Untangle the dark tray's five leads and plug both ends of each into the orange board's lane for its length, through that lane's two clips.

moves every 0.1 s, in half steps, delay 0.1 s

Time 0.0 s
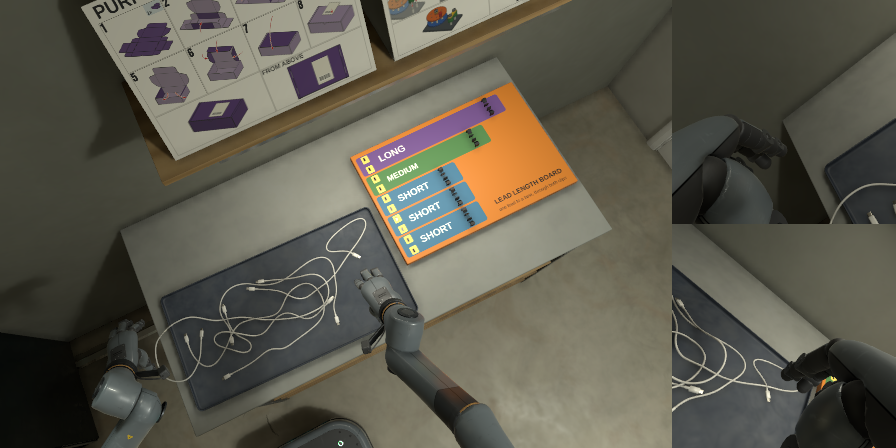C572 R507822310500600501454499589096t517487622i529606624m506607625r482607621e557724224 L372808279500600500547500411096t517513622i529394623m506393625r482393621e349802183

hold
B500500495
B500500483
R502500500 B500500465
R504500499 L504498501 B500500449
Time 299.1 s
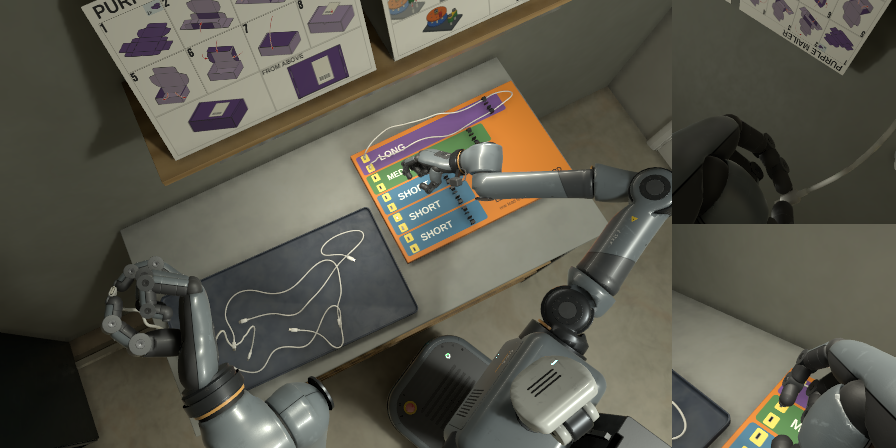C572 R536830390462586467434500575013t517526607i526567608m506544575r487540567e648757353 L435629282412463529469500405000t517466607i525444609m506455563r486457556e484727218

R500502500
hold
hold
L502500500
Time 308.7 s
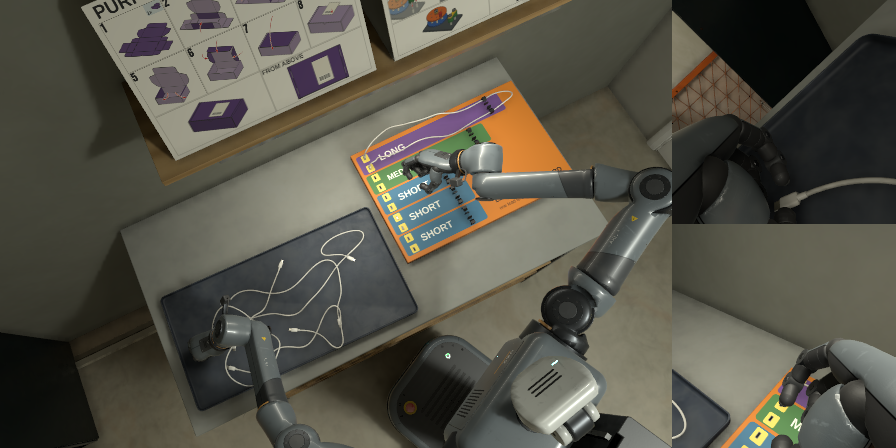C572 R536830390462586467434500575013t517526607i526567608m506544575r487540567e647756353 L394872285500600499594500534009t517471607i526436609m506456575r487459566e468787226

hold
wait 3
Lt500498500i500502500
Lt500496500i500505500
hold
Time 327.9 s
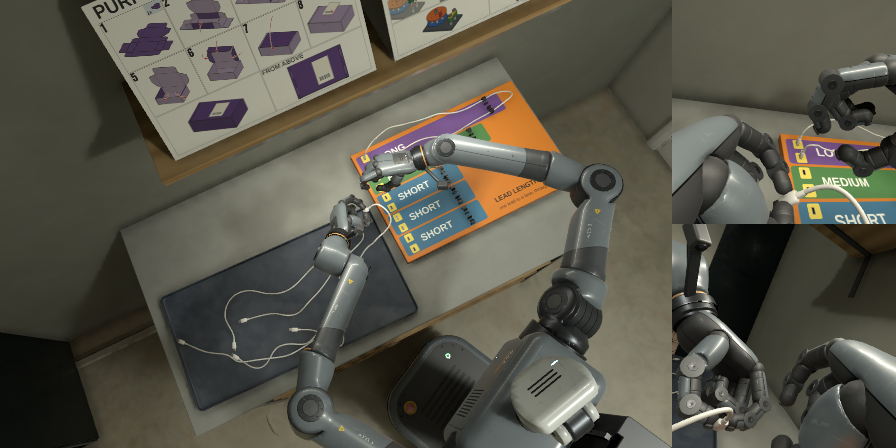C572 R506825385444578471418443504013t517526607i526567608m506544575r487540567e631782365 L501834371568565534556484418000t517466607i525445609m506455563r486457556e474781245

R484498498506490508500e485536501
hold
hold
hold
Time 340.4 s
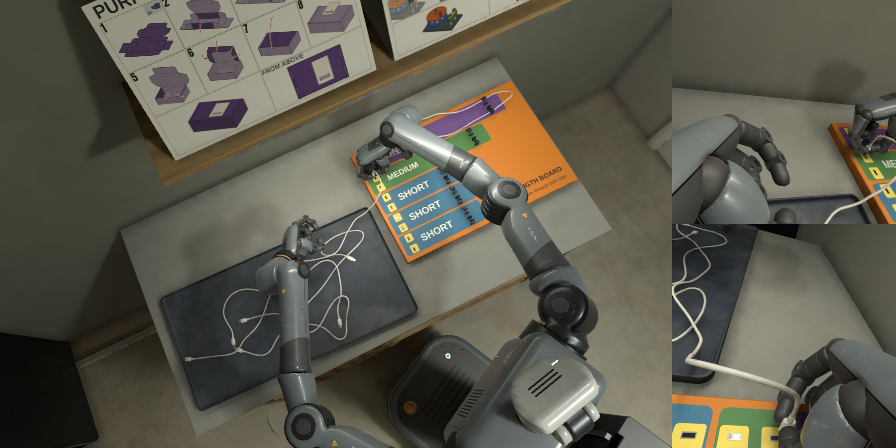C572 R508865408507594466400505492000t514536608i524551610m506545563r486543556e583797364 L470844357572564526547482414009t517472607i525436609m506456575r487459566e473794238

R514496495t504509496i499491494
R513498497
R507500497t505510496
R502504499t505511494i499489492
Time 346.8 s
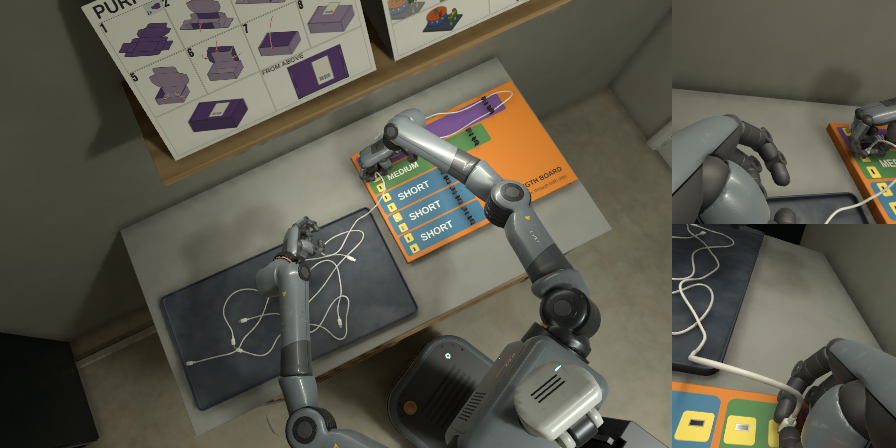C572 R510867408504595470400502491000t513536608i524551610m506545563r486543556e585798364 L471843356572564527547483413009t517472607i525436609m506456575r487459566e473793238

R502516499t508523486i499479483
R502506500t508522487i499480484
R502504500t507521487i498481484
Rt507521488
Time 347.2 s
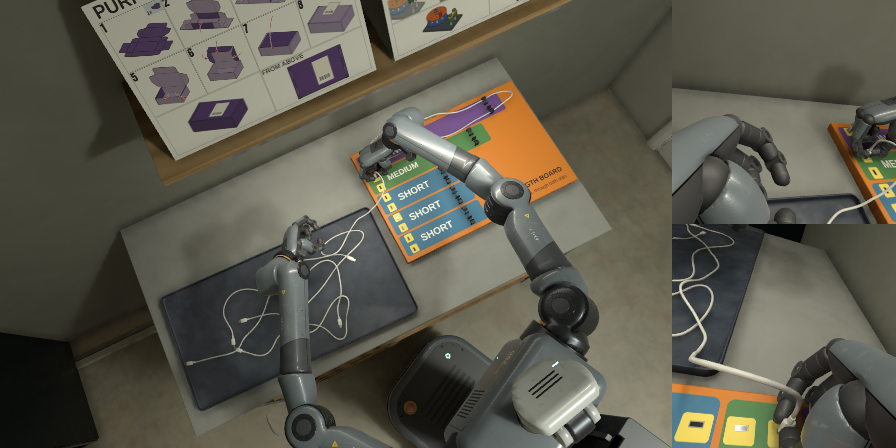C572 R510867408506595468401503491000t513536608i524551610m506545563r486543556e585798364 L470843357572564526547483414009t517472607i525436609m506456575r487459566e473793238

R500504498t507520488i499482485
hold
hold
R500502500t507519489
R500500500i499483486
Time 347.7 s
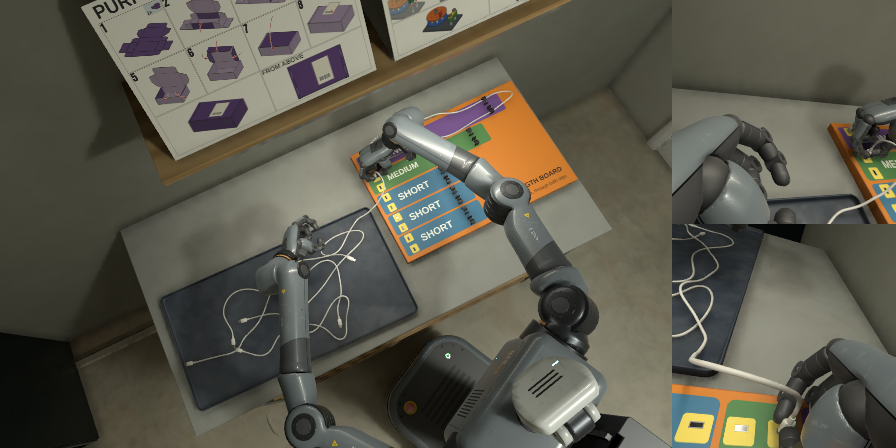C572 R510867408506594468400504491000t513536608i524551610m506545563r486543556e585798364 L470843357572564526547483414009t517472607i525436609m506456575r487459566e473793238

Rt506514492i499488490m500499503r500499502
Rt505504497i500500496m500498507r500499503
Rt504497499i501508498m500499507r500496508
Rt504495499i501510499m500499509r500498509
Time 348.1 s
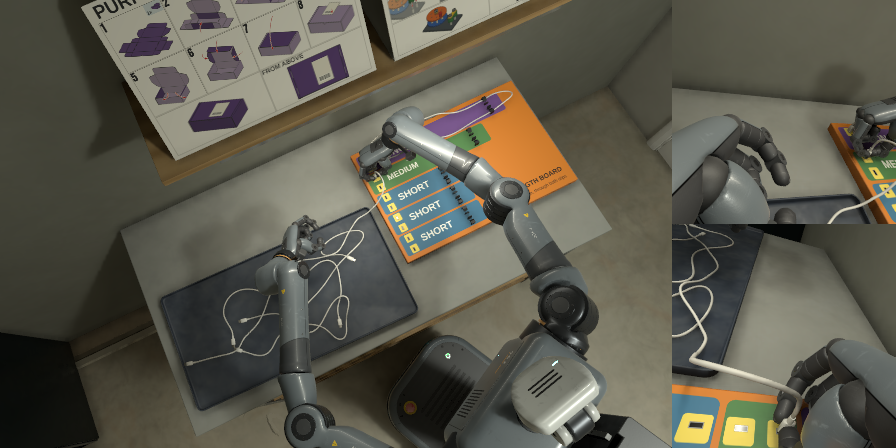C572 R510867408507594467400504491000t514536608i524552610m506544565r486542557e585797364 L470844357572564526547482414009t517472607i525436609m506456575r487459566e473793238

Ri501509500m500501509r500499509
Ri500504501m500502508r500500507
Rt500499500m500502506r500500505
Ri500499500m500502504r500501504
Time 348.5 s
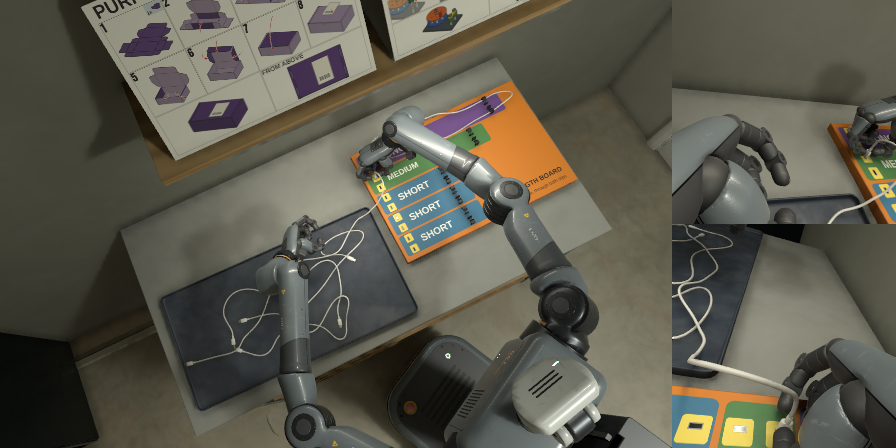C572 R510866408506594467400504491004t518532607i525562609m506543575r487540566e585797364 L470843357572564526547483414009t517472607i525436609m506456575r487459566e473793238

hold
Rm500501501
hold
Rm500501500r500500501
Rm500500499
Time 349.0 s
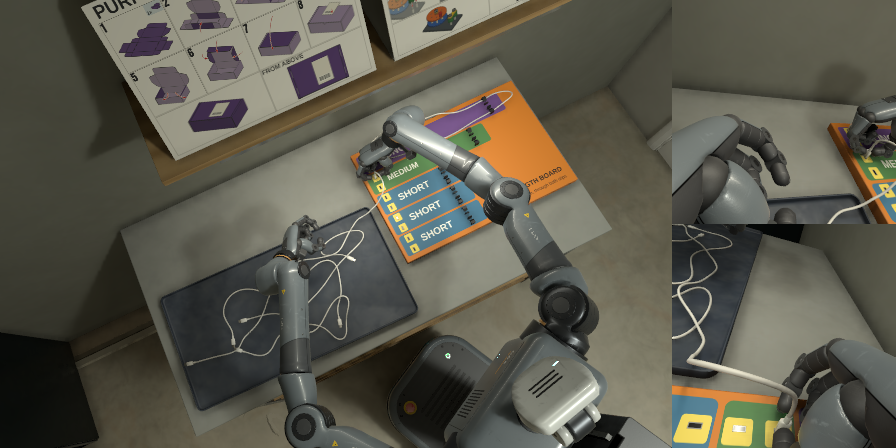C572 R510866408506594467400504491005t518531607i525561609m506545577r487540568e585797364 L470844357572564526547483414009t517472607i525436609m506456575r487459566e473793238

R499506498506498501500
R499504498514498503500r500501500
R499500496521498505500m500500499
R499498496525496506500r500500499
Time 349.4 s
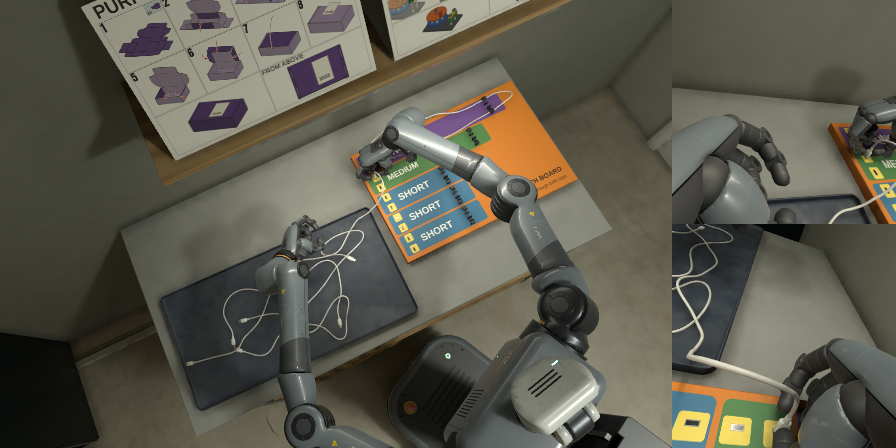C572 R509866408505597474400503491005t518531607i525561609m506544576r487541568e589797365 L470844357572564526547482414009t517472607i525436609m506456575r487459566e473793238

R499496498527496506500t500501500e551486512
R497494497527496508500m500499500
R497494497521498507500
R499494496513498505500m500499499r500500499
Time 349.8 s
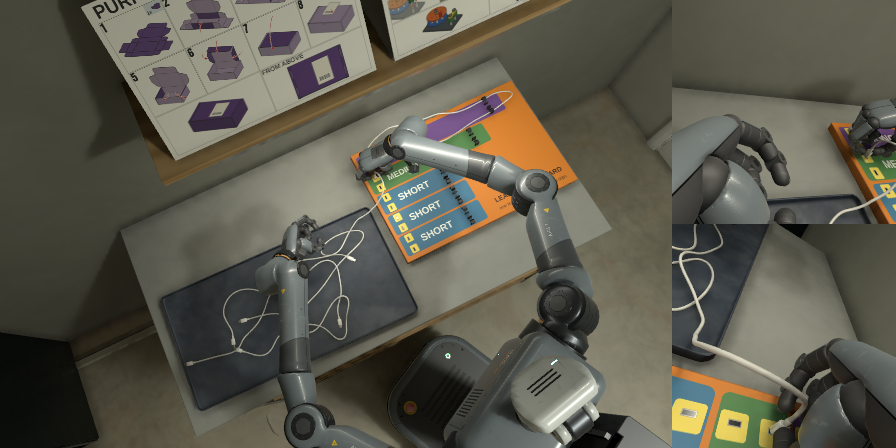C572 R509866409501600494401500488004t518532607i525561609m506544576r487540568e601795368 L470844357572564526547482414009t517472607i525436609m506456575r487459566e473794238

R499494496508498502500
Rr500500499
R500500500t499500500
Ri500497500
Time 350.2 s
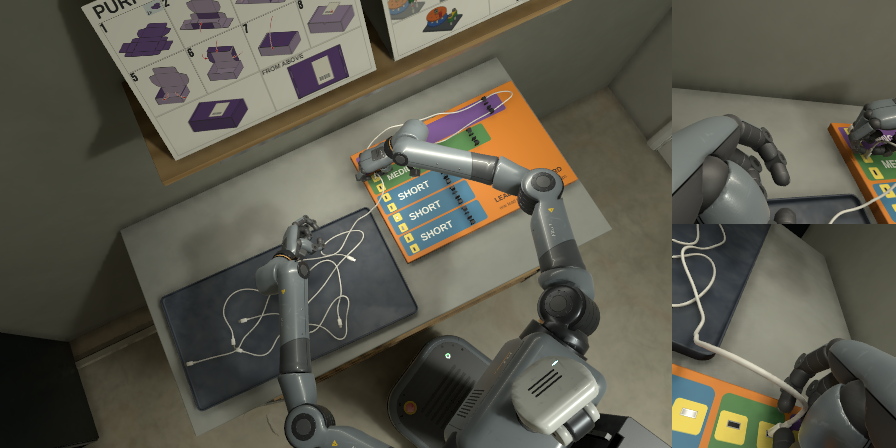C572 R509865409500600499401499488004t518532608i525561609m506543575r487540567e604794368 L470844357572564526547482414009t517472607i525436609m506456575r487459566e473793238

Ri500495500
hold
Ri499495500
Rt501500500i500495500
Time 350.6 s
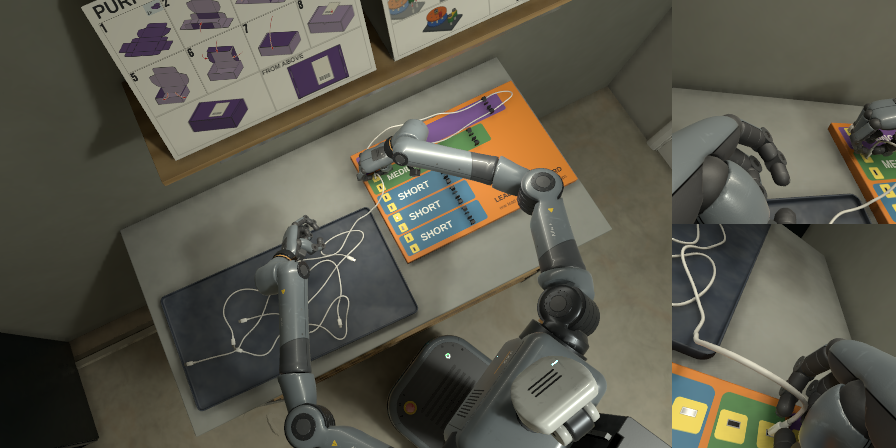C572 R509865409500600499401499487001t517532608i525556609m506543575r487540567e604794368 L470844357572564526547482414009t517472607i525436609m506456575r487459566e473793238

Ri500495500
Ri499495499
Ri500495499
Rt500504499i500497498
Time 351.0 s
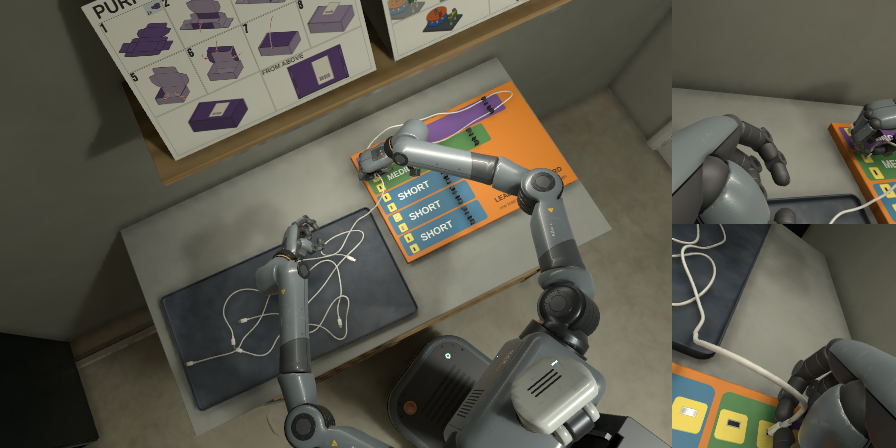C572 R509865409500600499401500487000t518532608i524551609m506543575r487540567e604794368 L470844357572564526547482414009t517472607i525436609m506456575r487459566e473793238

Rt501511496i499492495m500500498r500500498
Rt502518492i499487490m500500497r500500497
Rt503519491i499485489m500500497
Rm500500497r500500497
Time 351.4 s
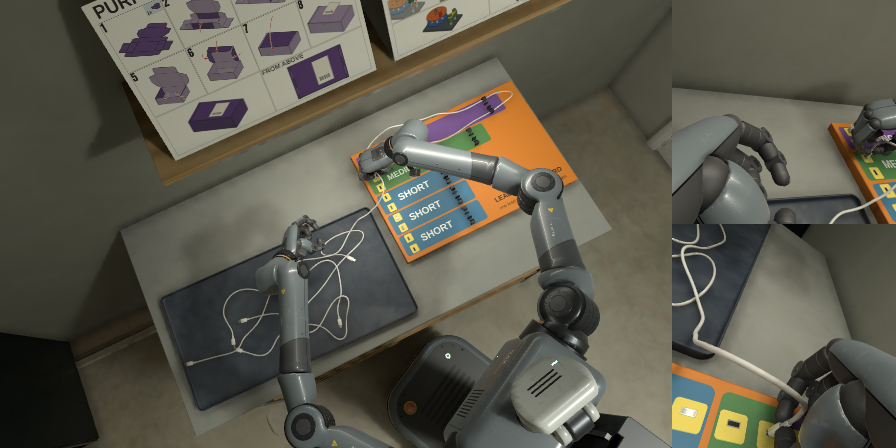C572 R509865409500600499401500488000t517533608i524550609m506543573r487540565e604794368 L470844357572564526547482414009t517472607i525436609m506456575r487459566e473793238

Rm500500497r500500497
Rm500500497
Rm500500497r500500497
hold
R500502500t504519490i499483487m500500497r500501497
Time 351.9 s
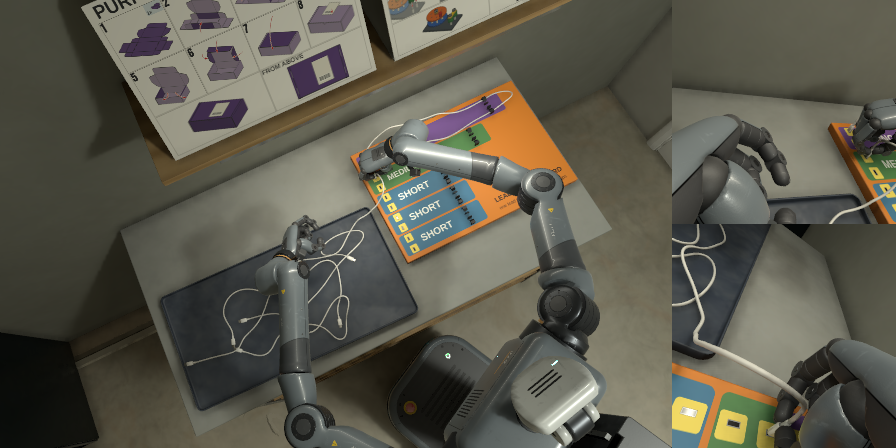C572 R509865409500600499401499487000t517534608i524551609m506543568r487540561e604794368 L470844357572564526547482414009t517472607i525436609m506456575r487459566e473793238

R500506498t504520489i499482486m500500497
R502512499r500501498
R504516499m500501498r500501498
R504522499
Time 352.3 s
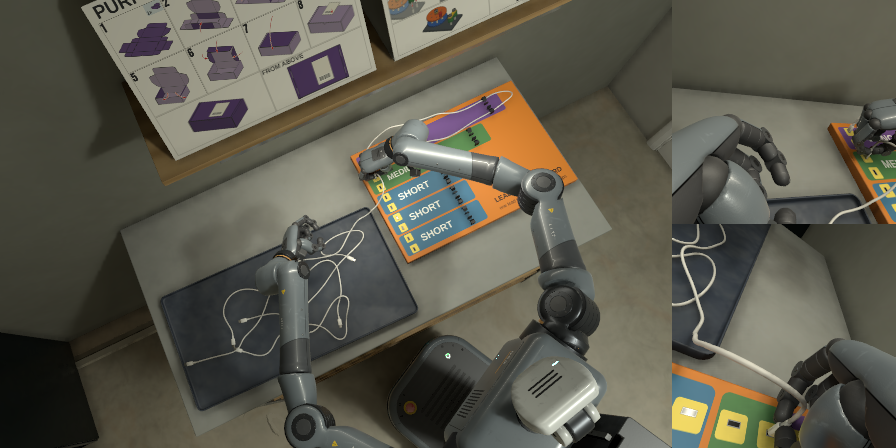C572 R509865409499600499401499488000t517534608i524551609m506543565r487541558e604794368 L470843357572564526547483414009t517472607i525436609m506456575r487459566e473793238

hold
hold
hold
hold
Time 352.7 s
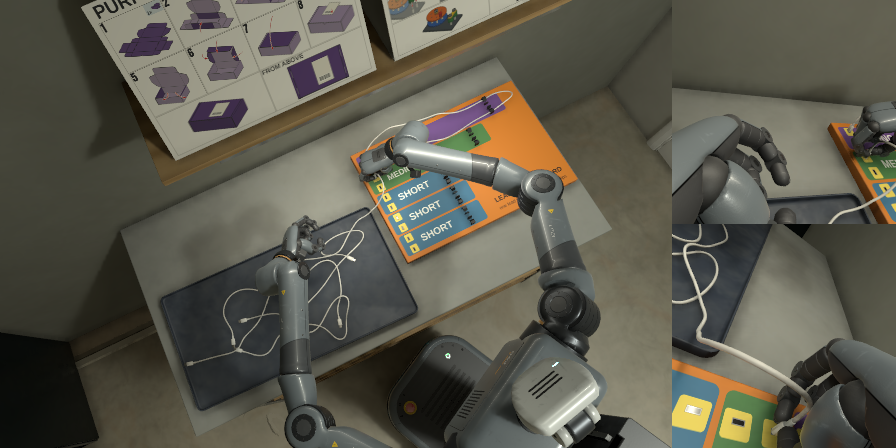C572 R509866409499600499401499487000t515535607i524551609m506544564r486542556e604795368 L470843357572564526547483414009t517472607i525436609m506456575r487459566e473793238

R502506500
R500502500t505519490i499483486r500501500
R500500500t504512494i499491491m500500502r500500502
Rt503499499i501507497m500500506r500498506
Rt503489501i502518499m500501508r500497508
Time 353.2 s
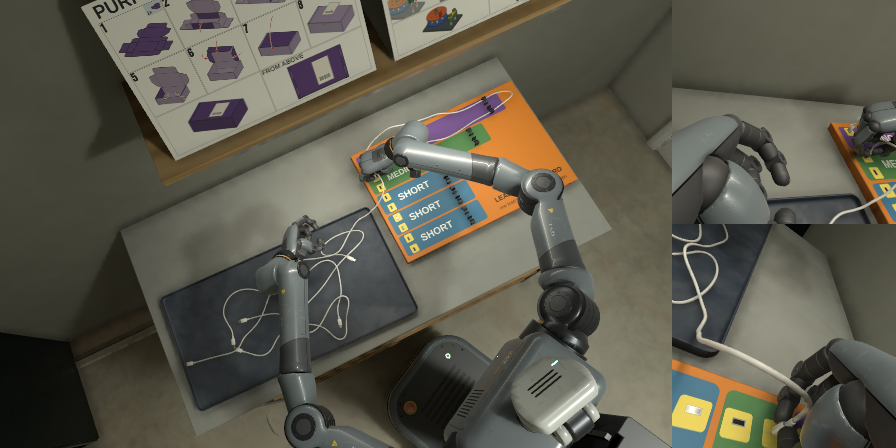C572 R509866409500600499401500487000t515535607i524551610m506544564r486543556e604795368 L470844357572564526547482414009t517472607i525436609m506456575r487459566e473794238

Rt502486502i502519500m500500506r500499506
Rt500487503i501515502m500500505r500500508
Rt500495500i501505501m500499504r500501508
Rr500501508
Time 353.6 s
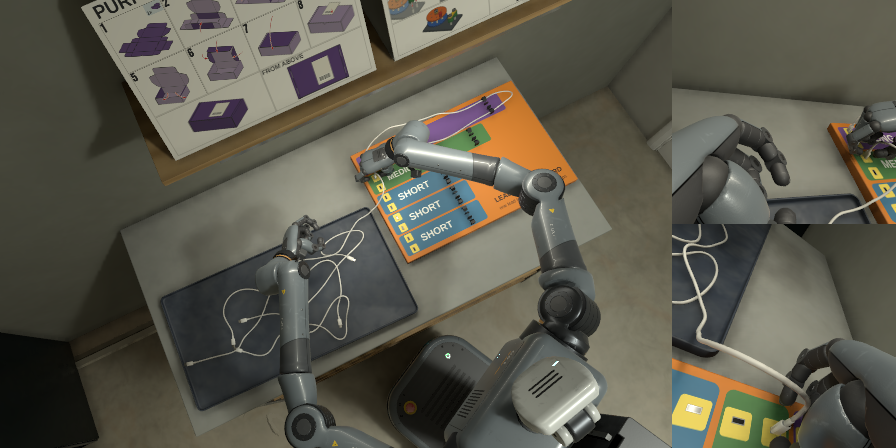C572 R509866409499600499401499488017t517523609i526569608m506544572r487540563e604795368 L470843357572564526547483414009t517472607i525436609m506456575r487459566e473793238

Rr500501506
hold
Rr500501503
hold
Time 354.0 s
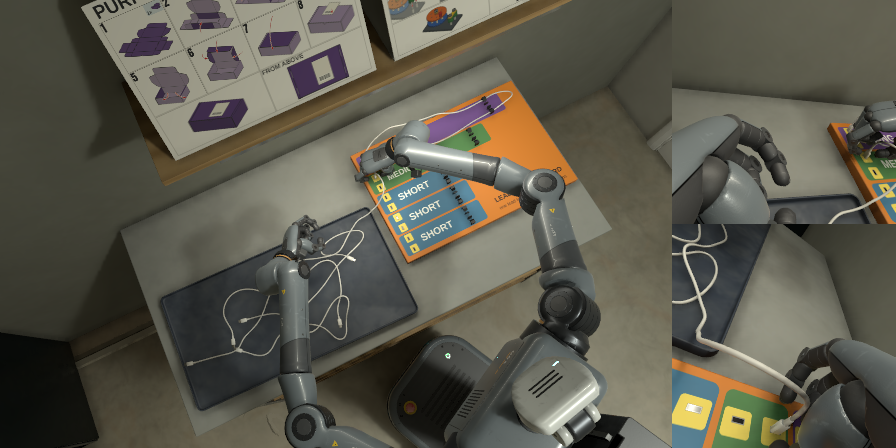C572 R509866409499600499401499488018t517522608i526570609m506544575r487540569e605795368 L471843357572564526547483414009t517472607i525436609m506456575r487459566e473793238

Rr500502502
Rr500502501
R498502500 L497500497500500502500
R498486510r500501501 L480500479498502508500t501497499i500502499
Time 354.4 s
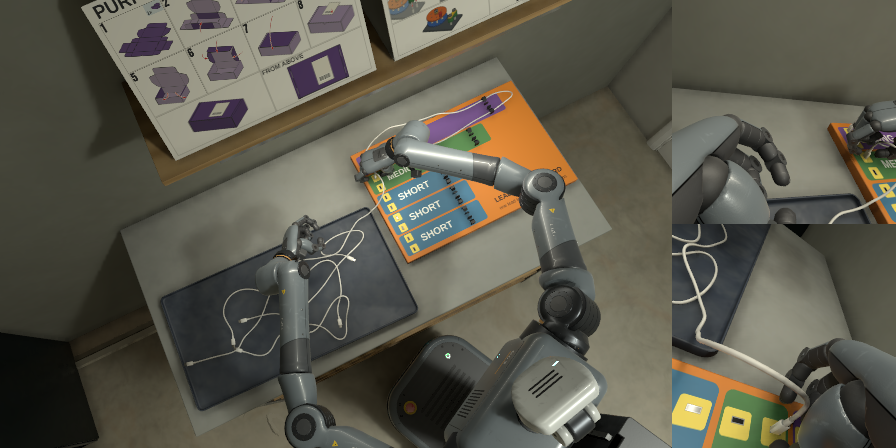C572 R509866409499600499401499488018t517522608i526570609m506544575r487541568e605795368 L470844357572564526547483414009t517472607i525436609m506456575r487459566e473793238

R498464518r500501501 L461498458497504514500t500498500i500501500e485480468
R496440518 L441496435495504519500t501497499i500503499m500500499
R497424514500502500500t500503500i500497500r500499498 L429494417494506525500t501494498i500506498m500500497r500500497
R507420506496506501500t500503499i500498499m500500499 L422494405491508529500t501492497i500508497
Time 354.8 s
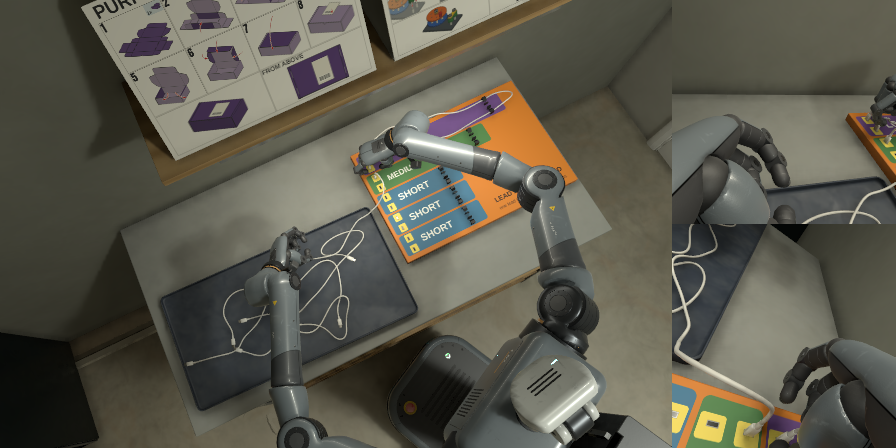C572 R509856412499600499401499488018t517522608i526570609m506544575r487542569e604792368 L460843346564573523547486413005t518469607i525438608m506456574r487459566e469790231

R517428496491514504500t500508497i499493497m500500497r500500497e534460506 L418494403491508531500t499502501i500498501m500500501r500500501e484470437
R533444481484532507500t500500499i500499500m500500499r500500499 L418496403492508533500e489472434
R549458468475546509500t500504499i499494499m500500499r500500498 L420494405493508531500e494478437
R557468460471552510500t500498502i500502502m500500502r500499500 L420494403491508531500e497478442
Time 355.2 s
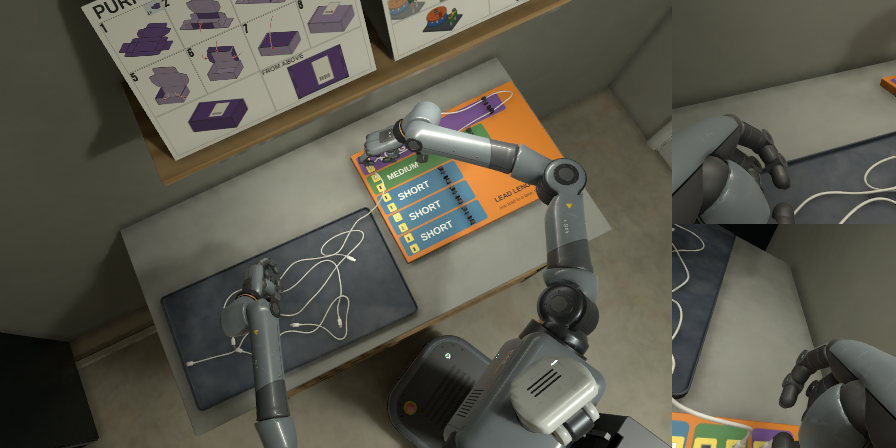C572 R513842410495599491400495505011t517527606i526566608m506544573r487541566e612783369 L441843324546588515545492411005t517469607i525439608m506456574r487459566e466784216

R555470458471554510500t500501500i500497499m500500501 L420494403491508531500e498478448
R554472453469554509500t500498501i500503501m500500501 L416496402491508531500e502482449
R554470453469552509500 L416496402493508531500e504482448
R554470455471552510500 L416498402493508531500
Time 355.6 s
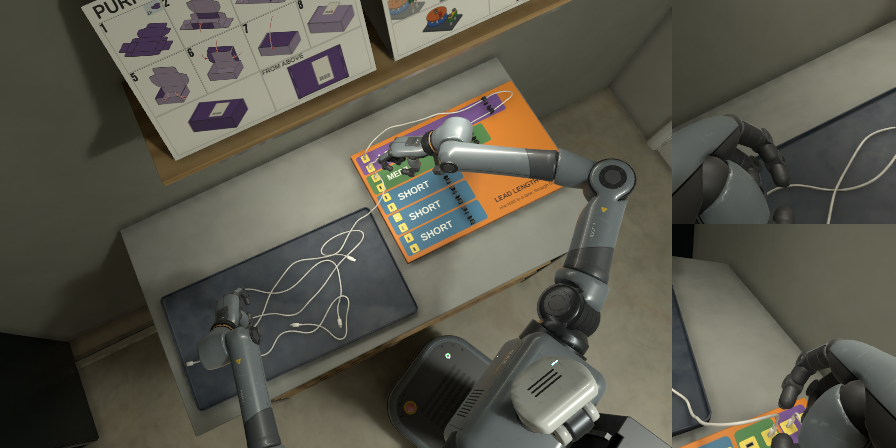C572 R524836401482595476409493541010t517527607i526564608m506544575r487540566e633772364 L425842306527596507541495409006t517470607i525438608m506456575r487459567e466780204

R553474457473550508500 L419502407491508531500
R541478465478538507500 L426510421494506527500t500499500
R529486474482528506500 L435526435495504521500
R513494489 L441542453
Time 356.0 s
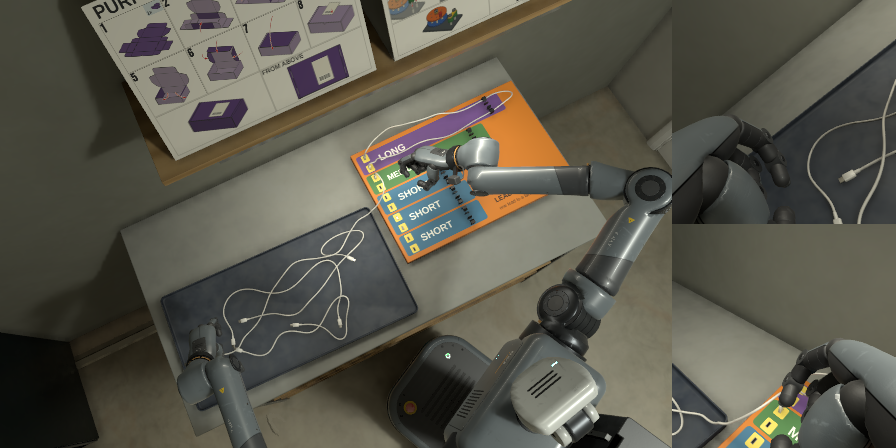C572 R535829391464588468431498572013t517526608i526567609m506544575r487540566e646759354 L405844284503600501536500407006t517470607i525438608m506456575r487459567e467779195

R502500499496504501500 L446550467e497526522
L450556476e496526536
L454558479500500502500e497534540
L463552481
